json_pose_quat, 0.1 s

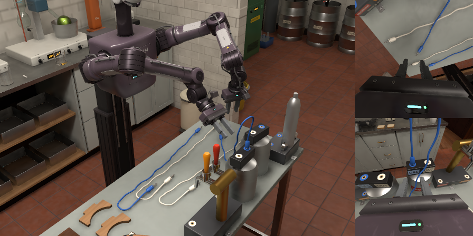R 648 -44 234, 84 -13 -53, -13 -99 4, 32. L 519 205 178, -15 11 -98, -52 -85 -1, 32. Base. Camera 1248 -1088 1041, -54 66 -52, 78 63 -2
{"right": {"position": [0.648, -0.044, 0.234], "rotation": [0.049, 0.873, -0.045, 0.484], "gripper": 0.032}, "left": {"position": [0.519, 0.205, 0.178], "rotation": [0.032, -0.958, 0.271, 0.087], "gripper": 0.032}, "base": [0.000, 0.000, 0.000]}

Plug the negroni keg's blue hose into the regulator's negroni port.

{"right": {"position": [0.596, -0.055, 0.233], "rotation": [0.019, 0.900, 0.039, 0.433]}, "left": {"position": [0.500, 0.189, 0.142], "rotation": [0.074, -0.929, 0.333, 0.146]}}
